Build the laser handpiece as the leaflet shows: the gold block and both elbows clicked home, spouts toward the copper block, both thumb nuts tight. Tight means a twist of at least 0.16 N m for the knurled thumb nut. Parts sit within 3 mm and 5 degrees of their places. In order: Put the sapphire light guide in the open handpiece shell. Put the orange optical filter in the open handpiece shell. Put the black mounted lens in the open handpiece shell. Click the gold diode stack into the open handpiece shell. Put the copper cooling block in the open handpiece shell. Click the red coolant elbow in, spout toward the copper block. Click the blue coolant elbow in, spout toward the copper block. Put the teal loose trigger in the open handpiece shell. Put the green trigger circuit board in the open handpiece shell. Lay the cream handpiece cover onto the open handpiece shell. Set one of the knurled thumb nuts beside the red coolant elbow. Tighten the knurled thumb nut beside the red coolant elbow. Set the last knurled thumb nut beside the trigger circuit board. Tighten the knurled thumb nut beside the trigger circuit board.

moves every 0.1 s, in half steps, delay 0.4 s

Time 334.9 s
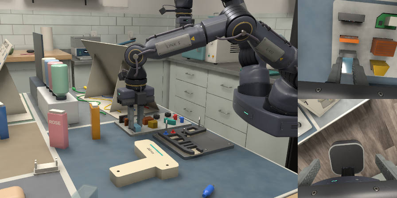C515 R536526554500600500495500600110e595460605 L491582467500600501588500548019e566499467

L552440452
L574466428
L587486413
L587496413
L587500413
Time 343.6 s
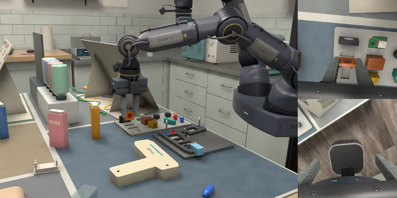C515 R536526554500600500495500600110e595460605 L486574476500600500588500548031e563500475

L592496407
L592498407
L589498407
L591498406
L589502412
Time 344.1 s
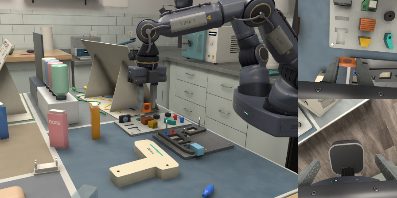C515 R536526554500600500495500600110e595460605 L502564459500600500588501548031e576487464

L572524430
L552548449
L528556474
L509548492500500500500
L502526501
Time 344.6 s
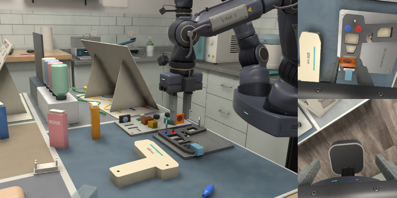C515 R536526554500600500495500600110e595460605 L525565435500600500588501548031e595478453

hold
hold
L502498501
L502500501
L502506501
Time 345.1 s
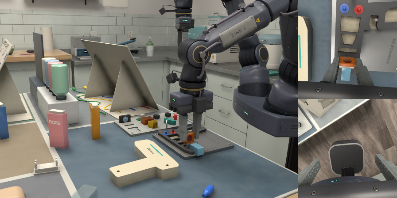C515 R536526554500600500495500600110e595460605 L530576430500600500588500548031e596480449

L502512501
L502514501
L502514501
L502514501
hold
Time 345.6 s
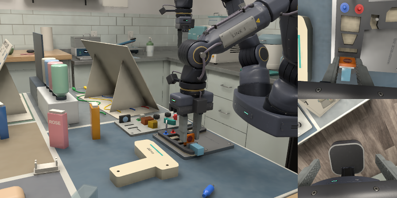C515 R536526554500600500495500600110e595460605 L530577429500600500588500548031e596480449

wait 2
L502506501
L502498501
L502492501
L503486502
hold
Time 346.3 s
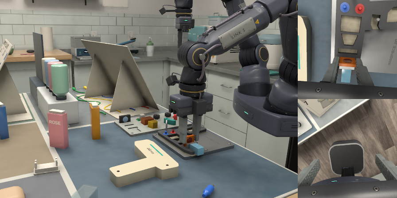C515 R536526554500600500495500600110e595460605 L529578430500600499588500548031e595481449

L503492502
hold
hold
L502504501
L499512502
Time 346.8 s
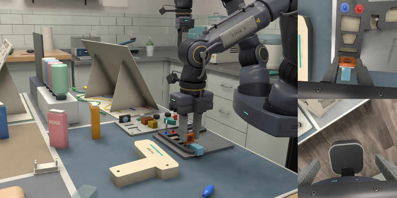C515 R536526554500600500495500600110e595460605 L530576429500600500588500548031e596480449

L502516501
L502514501
L502514501502502501500
hold
hold
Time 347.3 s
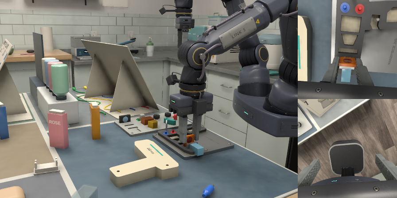C515 R536526554500600500495500600110e595460605 L529578429500600500588500548031e596481449

hold
L502500501500500500510
L502500501500500500509
hold
hold
hold
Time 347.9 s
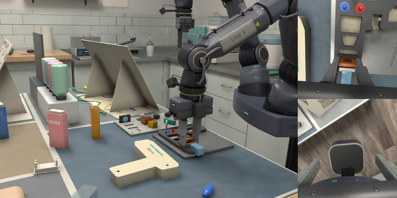C515 R536526554500600500495500600110e595460605 L529580429500600501588500547031e595482449

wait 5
L502496504
hold
hold
hold
L502474501
L498450506499500502514
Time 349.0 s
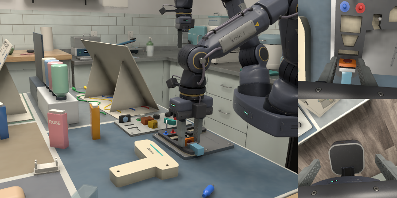C515 R536526554500600500495500600110e595460605 L529580429500600501588500547040e595482449

L483434525
L462440549
L437462575
L423486592501502498500
L418498599
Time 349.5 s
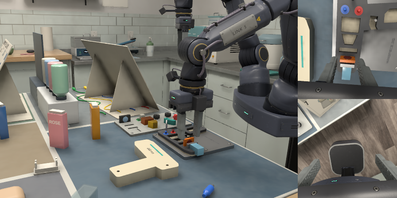C515 R536526554500600500495500600110e595460605 L529573430499600500588501547040e596480450

L416498602500502500500
L417496600
L416496602499502502500
L415498603
L417502600500502500500
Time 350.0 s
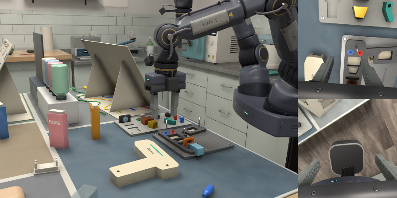C515 R536526554500600500495500600110e595460605 L511567451500600501589500546054e587482457

L422512594
L434522583
L460534552
L483540522
L498528503
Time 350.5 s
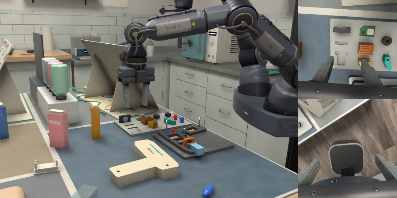C515 R536526554500600500495500600110e595460605 L489567477500600500589500545054e568493472

hold
hold
hold
hold
hold
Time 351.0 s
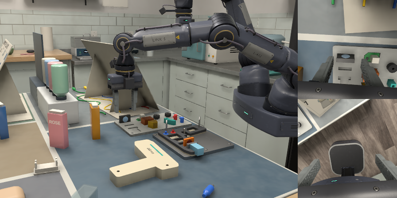C515 R536526554500600500495500600110e595460605 L481575486500600500589500545054e559505481

L503498500
hold
hold
L501510496500498500500
L500524490500494500493
L502532491
L502530497
L502518501
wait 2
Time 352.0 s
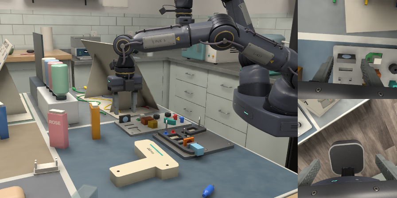C515 R536526554500600500495500600110e595460605 L481577485500600500589500546054e559506480

L502496501499500502460
L502498501499500502460
L503498500500500500490
L503498500500500500490
L502498501500500500490
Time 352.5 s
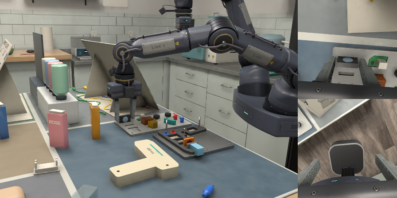C515 R536526554500600500495500600110e595460605 L481582485500600500588500547047e558508480

hold
hold
hold
hold
hold
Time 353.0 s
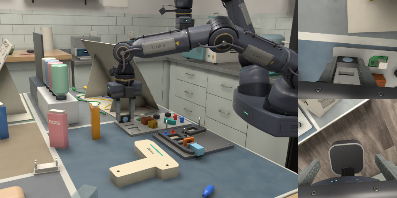C515 R536526554500600500495500600110e595460605 L481582485500600500588500547039e558507480

L504470501
L507440498
L515416487
L532418469
L557440440
L581470416
L593492403
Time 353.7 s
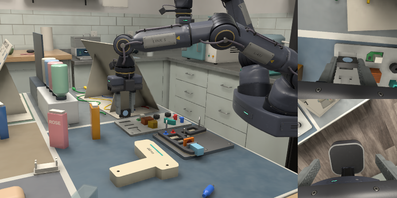C515 R536526554500600500495500600110e595460605 L481574484499600500588500547039e559505480

L597496398
L596498399
L594498398
L594498398
L593502403
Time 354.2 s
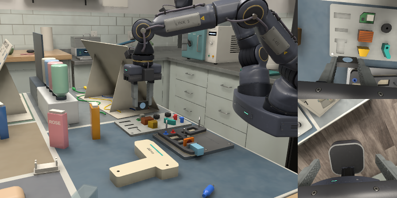C515 R536526554500600500495500600110e595460605 L499564465499600500588501547039e574488468

L578524419
L555546442e527506468
L529554469
L513548490
L503528502
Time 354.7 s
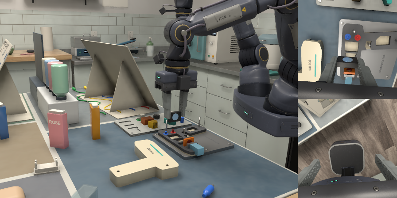C515 R536526554500600500495500600110e595460605 L522565439499600500588500547039e593478455

hold
hold
hold
hold
hold
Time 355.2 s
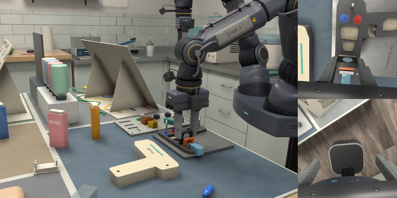C515 R536526554500600500495500600110e595460605 L527576433500600500588500547039e595480450

hold
L500498503
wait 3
L503504502
L503512502
L503516500
L502514501
L502508501
hold
hold
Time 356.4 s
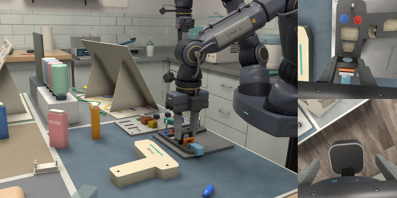C515 R536526554500600500495500600110e595460605 L527577433500600500588500547039e594481450

L503498502499498502510
L503498502500498500509
L502498501500500500500
hold
hold
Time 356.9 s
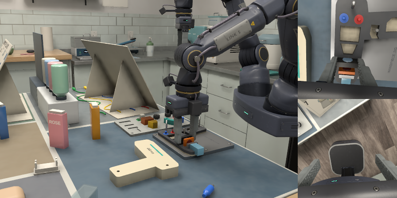C515 R536526554500600500495500600110e595460605 L527579433500600500588500547039e594482450

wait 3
L502474504
L499450507500500500497
L488436529500494500500
L473444558500488500500
L454462588500484500500
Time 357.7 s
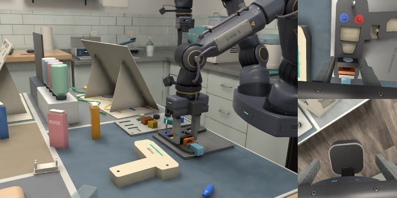C515 R536526554500600500495500600110e595460605 L527579433500600500588500548048e594482450

L446486605500480500500
L442498617500476500500
L443500616500476500500
L447512608500478500500
L455526591500482500500
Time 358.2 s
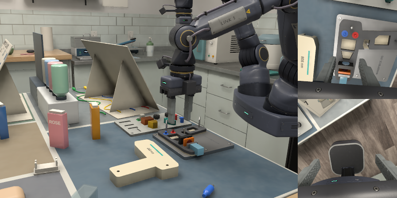C515 R536526554500600500495500600110e595460605 L522567443499600500584500554045e594477455

L470536558500488500500
L486540527
L499526504
hold
L503498500
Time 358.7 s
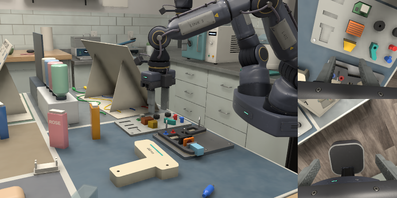C515 R536526554500600500495500600110e595460605 L508570471500600500572500569045e580481467

hold
hold
hold
L503498500
hold
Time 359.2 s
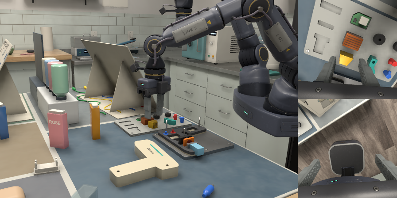C515 R536526554500600500495500600110e595460605 L506575475500600500571500571045e577484468

hold
hold
L501512498500498500500
L502526497500496500493
L502534497
L503528500
L502516501
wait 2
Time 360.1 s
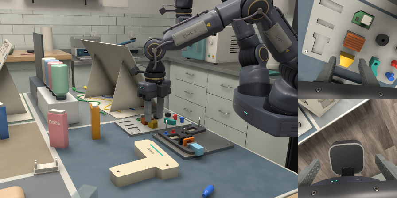C515 R536526554500600500495500600110e595460605 L506579474500600500569500572045e576485468

L502498501499500502462
hold
hold
hold
hold
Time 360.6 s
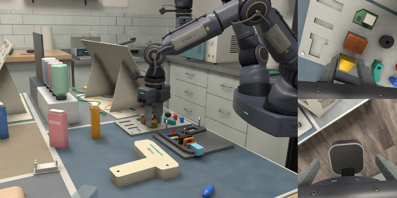C515 R536526554500600500495500600110e595460605 L506582474500600500569500572031e575486468

hold
L502470501
L503440500
L510416487
L523416467
L541438431
L556470402
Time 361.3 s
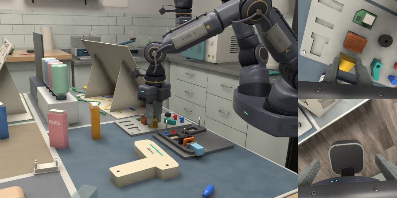C515 R536526554500600500495500600110e595460605 L506579474500600500569501572029e576485468

L563492387
L563500389
L553524409
L539548434
L520558468
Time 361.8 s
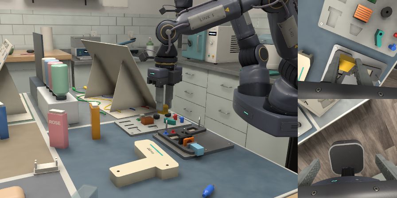C515 R536526554500600500495500600110e595460605 L515564457499600500569501572029e587477463

L507546491500500500500
L503526502
hold
hold
hold
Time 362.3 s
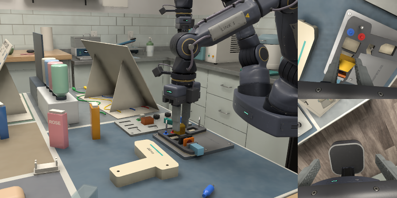C515 R536526554500600500495500600110e595460605 L524574440500600500569500572029e593478455

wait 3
L500496503
hold
hold
L502498501
hold
L502502501
L503508500
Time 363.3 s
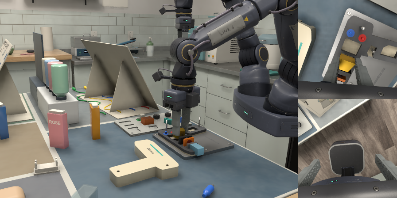C515 R536526554500600500495500600110e595460605 L524576440500600500569500572029e592479455

L504514501
L504516501
L502516501
L502514501
L502516501
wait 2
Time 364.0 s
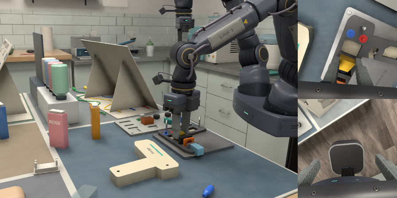C515 R536526554500600500495500600110e595460605 L525579440500600500569500572029e591480454

hold
L502506501
L502498501
L502494501
L502492501
hold
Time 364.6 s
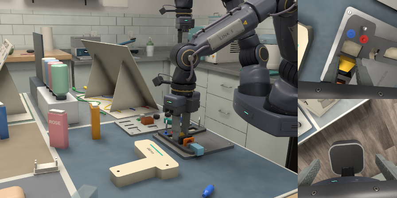C515 R536526554500600500495500600110e595460605 L525580440499600500569501572029e590481454

hold
hold
hold
hold
L502492501500500500510
L502492501500500500509
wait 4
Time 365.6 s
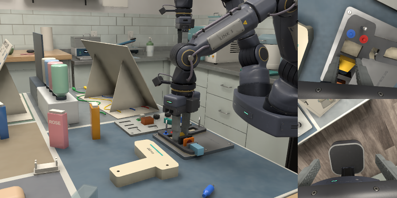C515 R536526554500600500495500600110e595460605 L525580440500600500569500572029e591480454

hold
hold
hold
hold
hold
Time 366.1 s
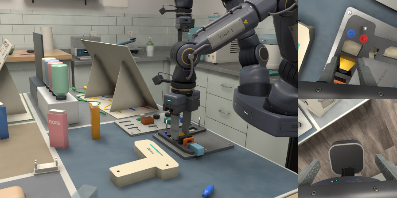C515 R536526554500600500495500600110e595460605 L524579440499600500569500572038e591480454

hold
L503500502
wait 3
L502474501
L499450507500502500512
L486438532500508500500
L468446564500514500500
L451466593500518500500
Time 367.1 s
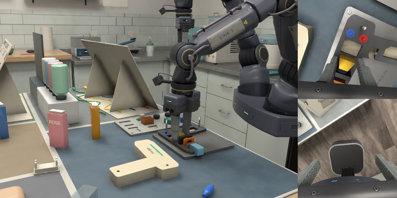C515 R536526554500600500495500600110e595460605 L525579440500600500569500572038e591480454

L441486609500522500500
L435498619500524500500
L437500621500524500500
L441510612500524500500
L448524599500522500500
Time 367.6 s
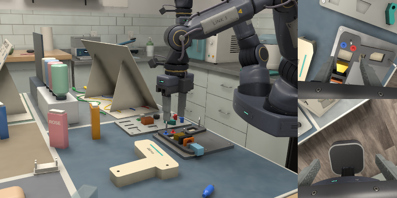C515 R536526554500600500495500600110e595460605 L519567451499600500575500566050e590477459

L469538562500514500500
L488542529
L498528506
hold
hold
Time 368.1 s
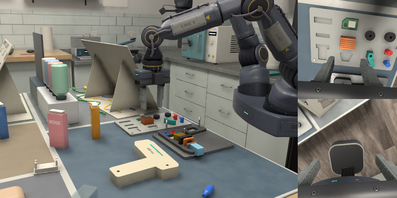C515 R536526554500600500495500600110e595460605 L503570479500600500587500549050e576484470

hold
hold
L501512498
L500526497499498502493
L500532497
L501528498
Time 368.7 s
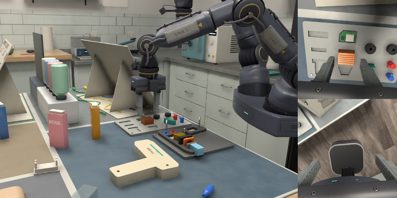C515 R536526554500600500495500600110e595460605 L501576483500600500588500547050e573487471

L503516500
hold
L502498501
L502498501500500500460
L502498501500500500460
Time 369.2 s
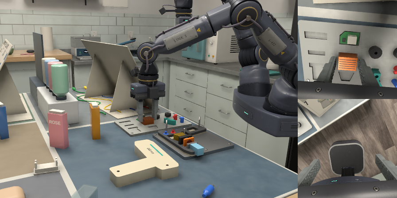C515 R536526554500600500495500600110e595460605 L501582482500600500588500547043e571489471

L502498501500500500490
L502498501500500500490
L502498501500500500490
hold
hold
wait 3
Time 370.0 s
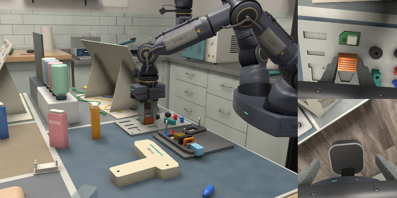C515 R536526554500600500495500600110e595460605 L501582482500600500588500548035e571489471

L502470501
L504440498
L513416483
L525414461
L543438425
L559470394e557474446
L570492377
L569500379
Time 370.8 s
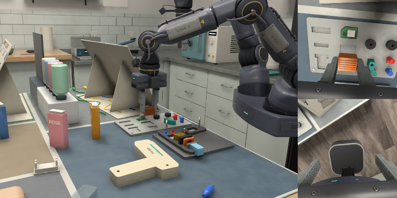C515 R536526554500600500495500600110e595460605 L502570480500600500588500548035e574485471

L559524401
L544548427
L523554464
L509546489
L502524501
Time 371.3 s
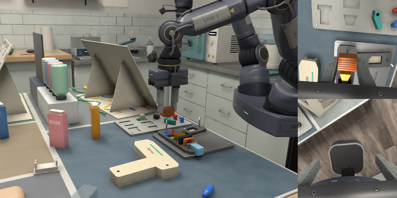C515 R536526554500600500495500600110e595460605 L517565452500600500588500547035e589478459

hold
L502498501
hold
L500498503
L500504503
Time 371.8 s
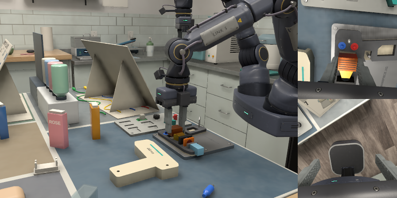C515 R536526554500600500495500600110e595460605 L521577445500600500588500547035e590481454

L500512503
L502516501502500501500
L502512501
L503506502
hold
hold
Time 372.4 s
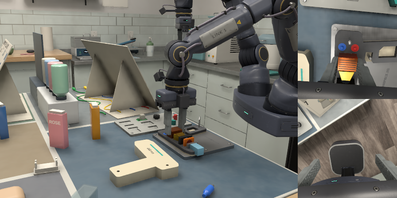C515 R536526554500600500495500600110e595460605 L521579445500600500588500547035e589481454

L502500501500500500510
L502500501500500500509
hold
hold
hold
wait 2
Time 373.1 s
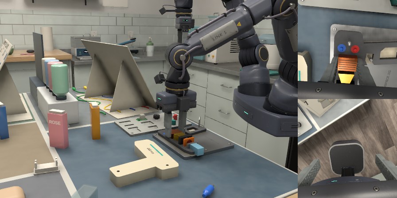C515 R536526554500600500495500600110e595460605 L521580445499600500588500547035e589482454

hold
L502474501
L502448507500504500500
L504434531500522500500
L508438565500546500473
L511458600500572500500
L514482622497590500500
